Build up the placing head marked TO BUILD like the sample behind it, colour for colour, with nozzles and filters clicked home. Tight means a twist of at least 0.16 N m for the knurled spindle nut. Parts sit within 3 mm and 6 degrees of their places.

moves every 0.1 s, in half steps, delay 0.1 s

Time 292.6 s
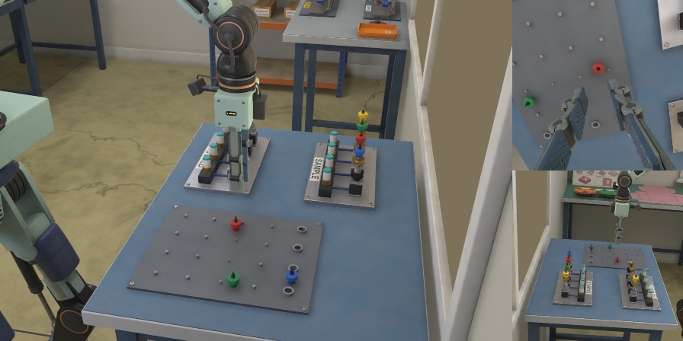C531 R491642472500600501519499598031e421520490

R497532395
R497534395497500500500
R498536400
R495538408
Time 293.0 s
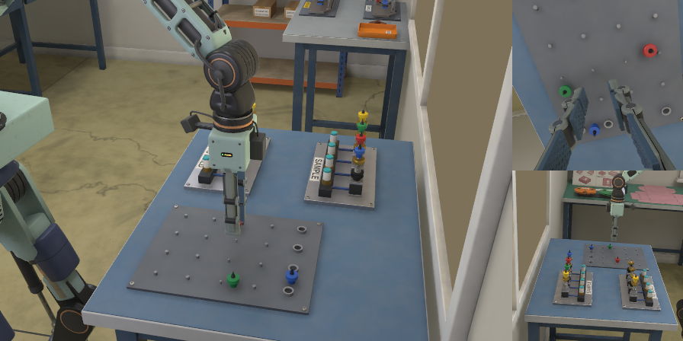C531 R490649449500600500519500598031e426525479

R498536434
R498530459
R500516483
hold
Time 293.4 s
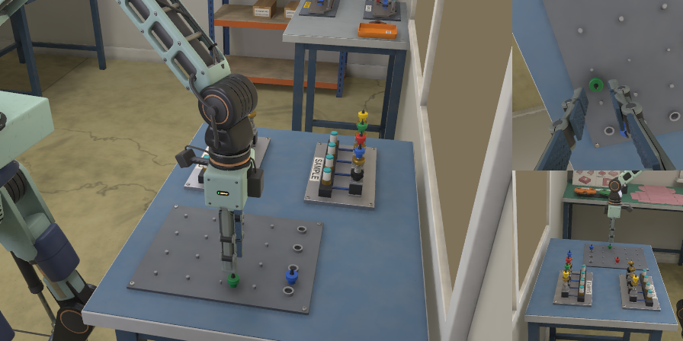C531 R489656436500600500519500598031e429532470

hold
R499500501
R500502500
R500506500
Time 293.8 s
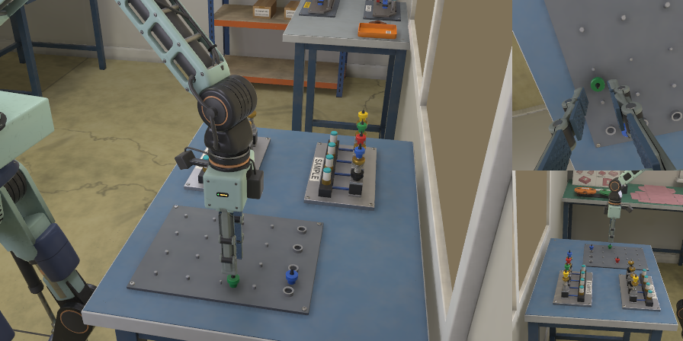C531 R489656436500600500519500598031e429532470

R501514501
R500522500
R500526500
R500526500
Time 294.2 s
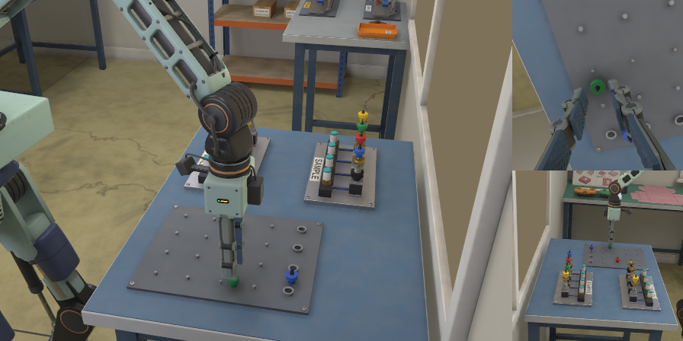C531 R489660436500600500519500598031e430533469

R500526500
R500522500
R500514500
hold
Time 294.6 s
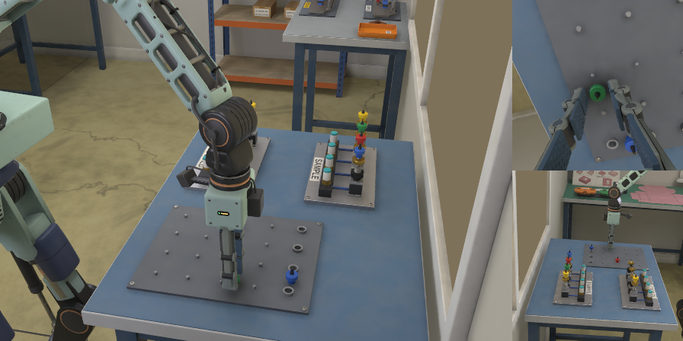C531 R489665436500600500519500598031e432537468

hold
hold
R500500500500500500469
hold
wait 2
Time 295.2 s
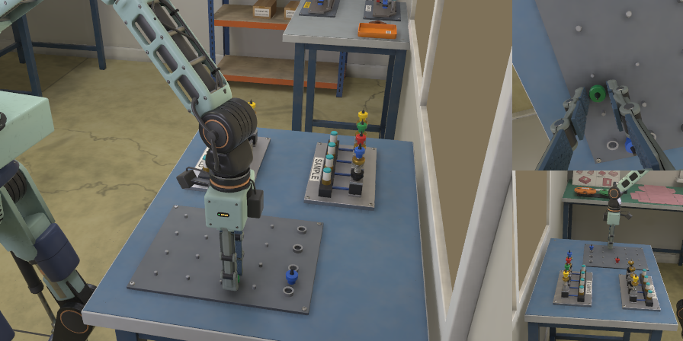C531 R489665436500600500519500598024e432537468

hold
hold
hold
hold
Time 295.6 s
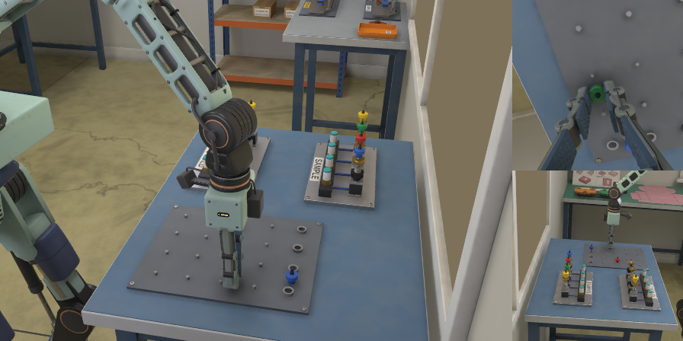C531 R489665436500600500519500598020e432537468

hold
hold
R501482504
R500462514
R500450542
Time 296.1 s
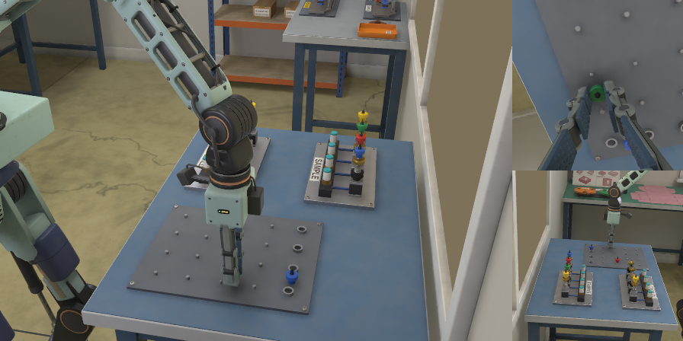C531 R490663437500600500519500598020e432536468

R500452574
R502456592
R501460596
R502464598
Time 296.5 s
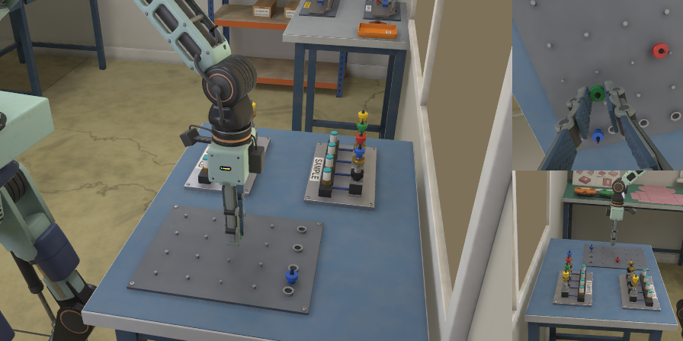C531 R490653453501600499519501598020e427528478

R502466600
R501470602
R501470602
R502472600
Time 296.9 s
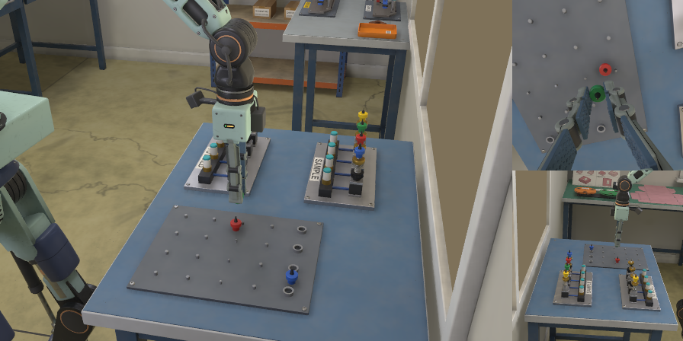C531 R490646472500600499519501598020e423522489

R502472603
R502476600
R503476602
R502478603e489498545
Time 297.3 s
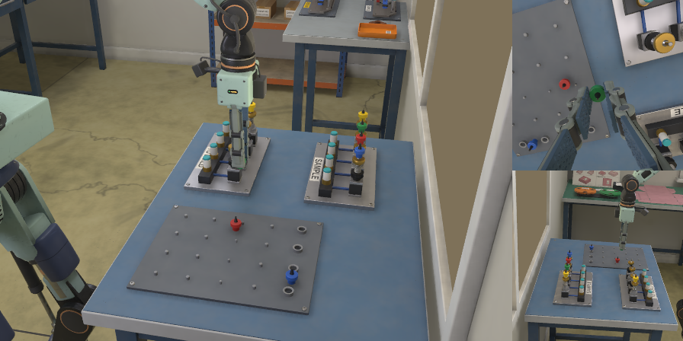C531 R491640497500600499519501598020e420519499

R502478603503498500500e490500547
R501480602e492504542
R502482603e493506541
R501486605
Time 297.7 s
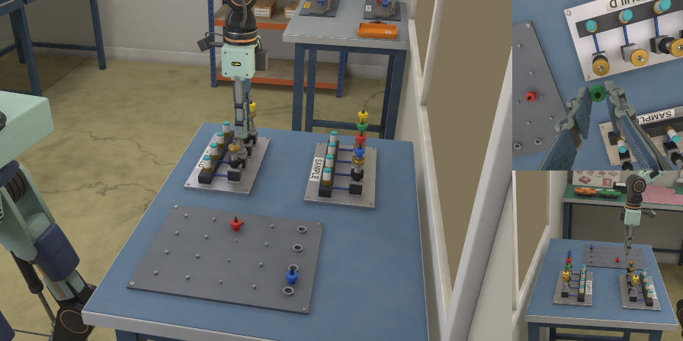C531 R491635520500600500518500598020e417519509

R502490603
R502498600
R501504593
R500514571
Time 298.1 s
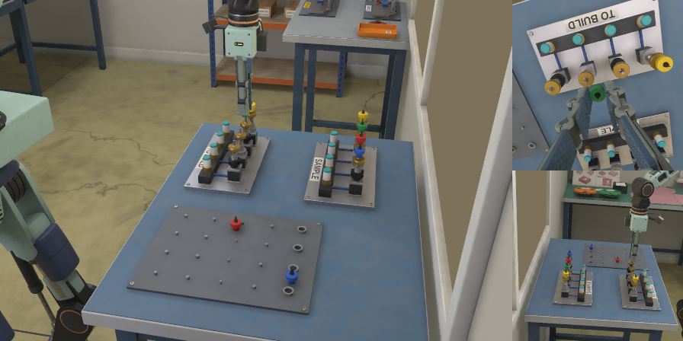C531 R492633542500600500518500598020e417522519

R500520542
R502514516
hold
R500500500
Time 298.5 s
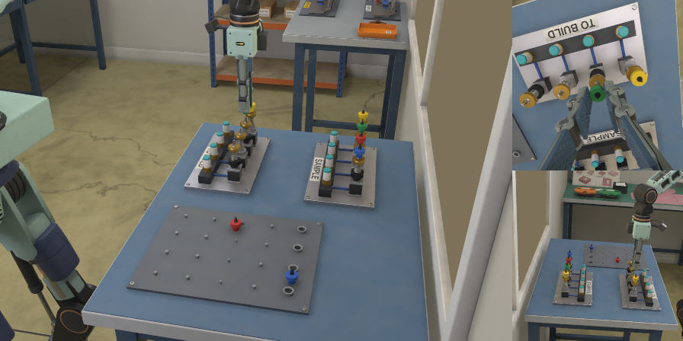C531 R492636550500600500518500598020e419526524

hold
R500502500
R499506499
R499512499
R501514499
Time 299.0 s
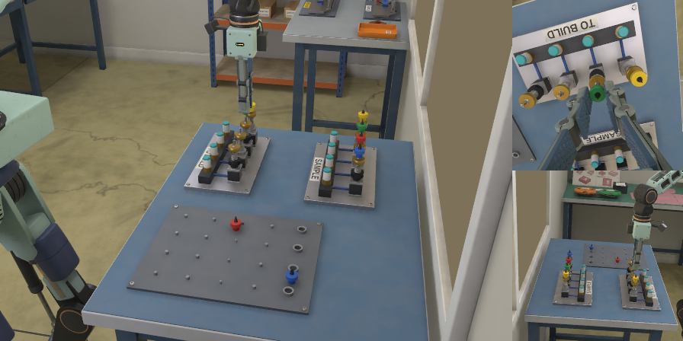C531 R492637550500600500518500598020e419526524

R501512499
R500512500
R500514500
R500518500
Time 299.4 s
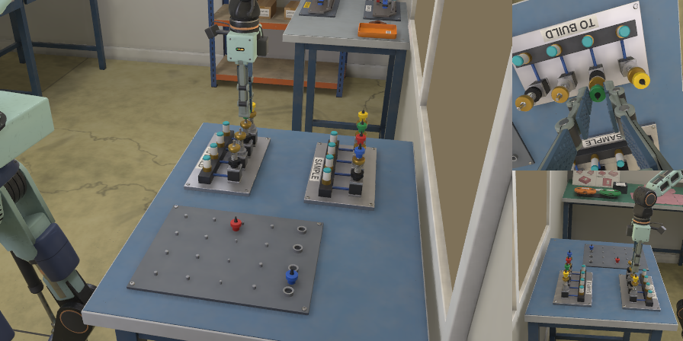C531 R492639550500600500518500598020e420527524

R500522500
R500526500
R500530500
R500532500
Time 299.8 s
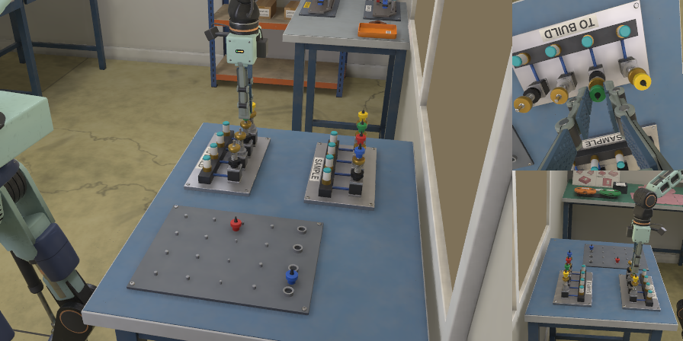C531 R492640550501600500518499598020e420528524

R500534500
hold
hold
hold
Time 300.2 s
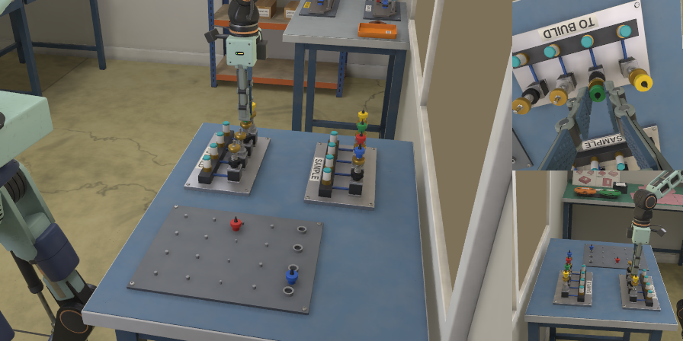C531 R492641550501600500518499598020e421528524

R500516500
R500506500
R500500500
R500496500
hold
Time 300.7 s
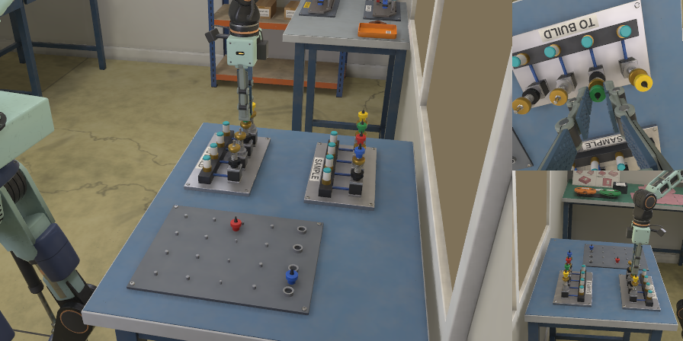C531 R492641550500600500518500598020e420528524

hold
hold
R500496500500500500511
hold
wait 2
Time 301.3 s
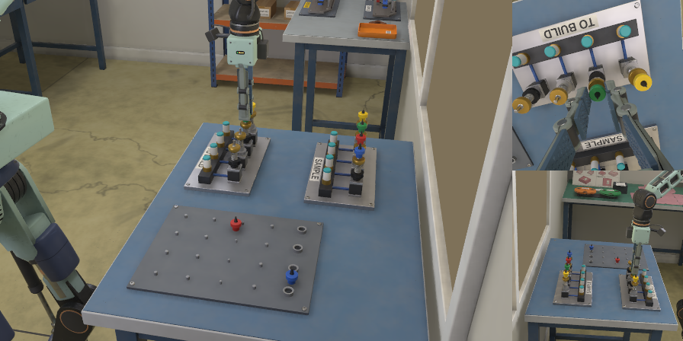C531 R492641550500600500518500598028e420528524

hold
hold
R500480500
R499460496
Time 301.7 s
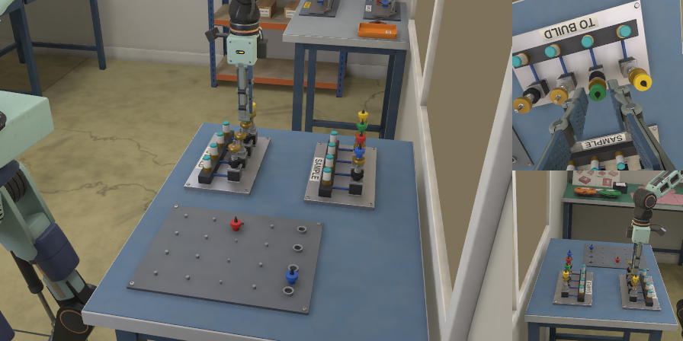C531 R492640550500600500518500598031e420528524

R497448472
R498452445
R498476417
R498502402
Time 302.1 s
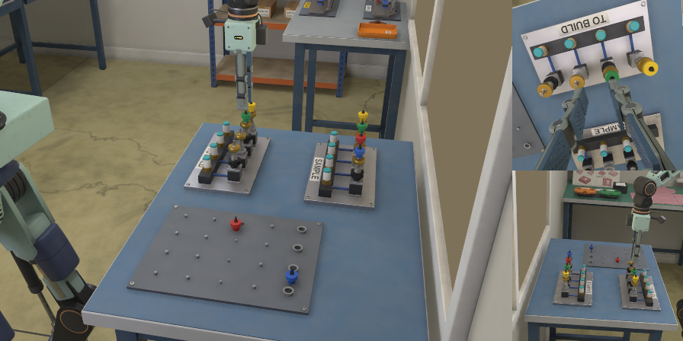C531 R492630542500600500518500598031e417522520

R497518395
R497524398
R497530398
R497534401
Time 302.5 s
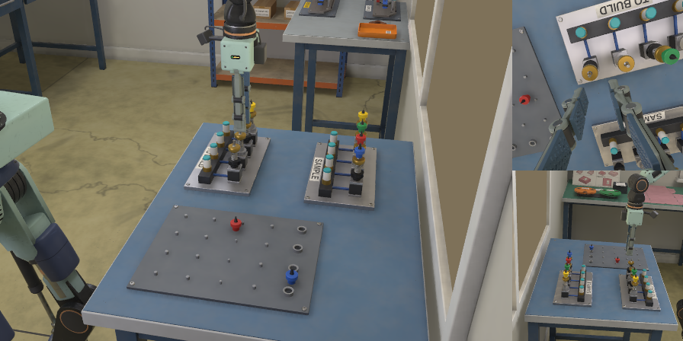C531 R491634520500600501518499598031e416519510

R497536401
R497538401
R497542404
R495546405
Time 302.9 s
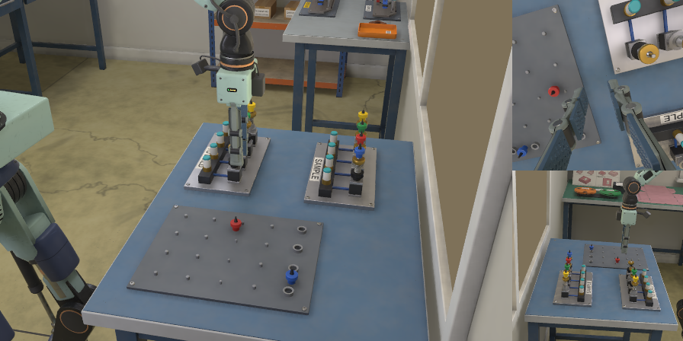C531 R490642498500600501518499598031e420519501

R497548412
R498548419
R498544442
R497534466e517518494
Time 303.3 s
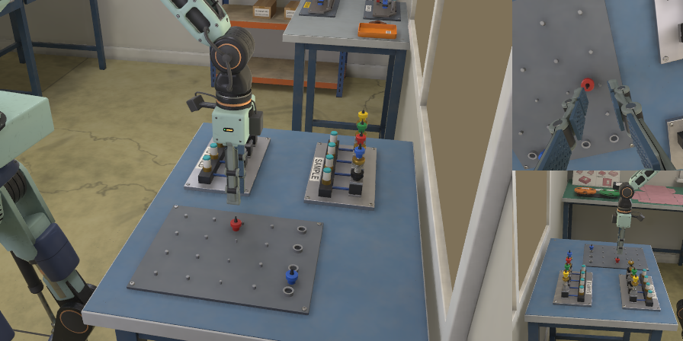C531 R489653479500600501518499598031e425523492

R499518487e509510506
Re503502503
hold
hold
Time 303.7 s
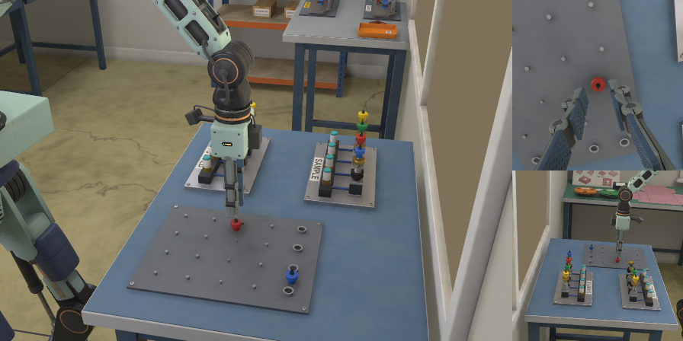C531 R489656476500600501518499598031e427526491

R501508501
R503514500
R503522500
R500526500
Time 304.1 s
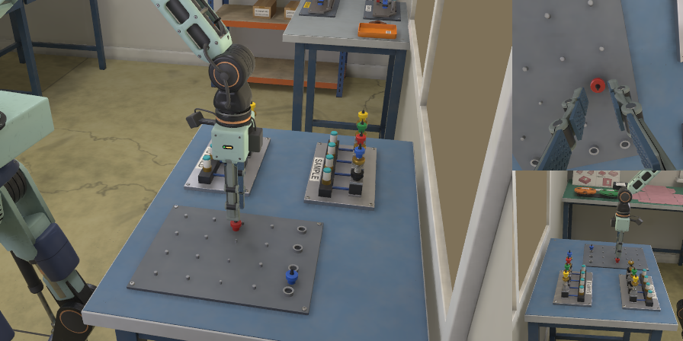C531 R489659476500600500518500598031e428527491

R497528500
R499526499
R500520500
R500514500
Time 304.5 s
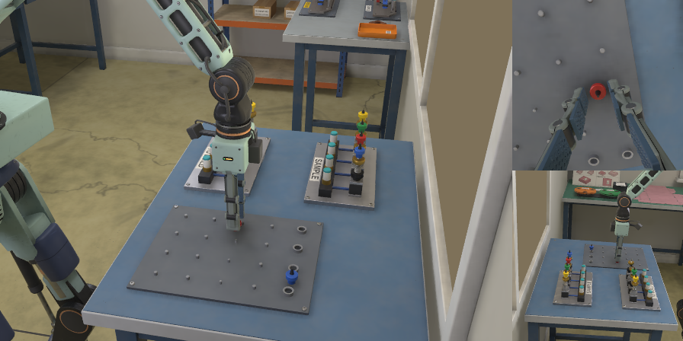C531 R489664476500600500518500598031e431530490

hold
hold
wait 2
R500500500500500500469
hold
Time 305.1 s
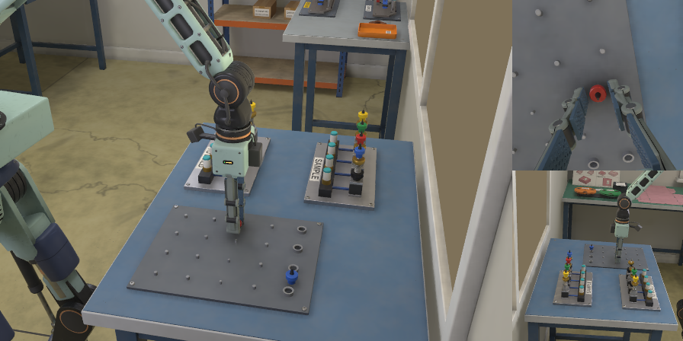C531 R489666476500600500518500598031e432531490

hold
hold
hold
hold
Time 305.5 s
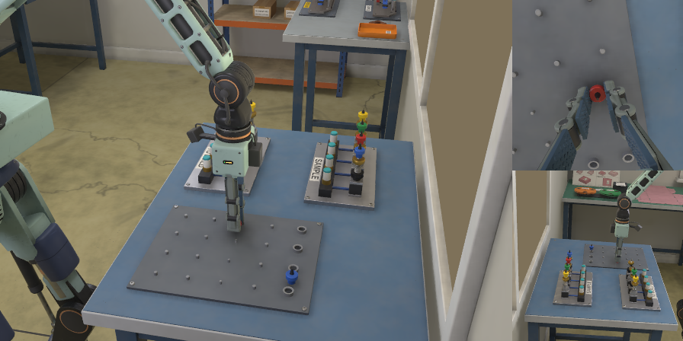C531 R489666476500600500518500598021e432531490

hold
hold
R500480500
R501460504
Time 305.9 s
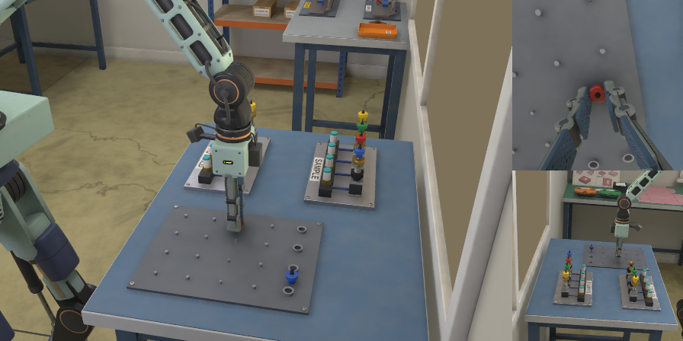C531 R489666476500600500518500598020e432531490

R499438521
R499428541
R500428562
R500438576
